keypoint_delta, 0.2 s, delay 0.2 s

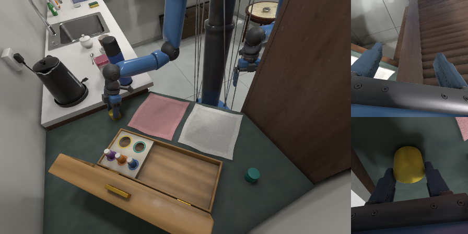R -382 631 520, -29 93 -24, 62 0 -79, 54. L 312 597 641, -1 97 -26, 100 0 -3, 94. Base. Camera 673, -7 80 60, 100 9 0

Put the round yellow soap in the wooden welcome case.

R500493500508500490493500509 L500500500 B500500500
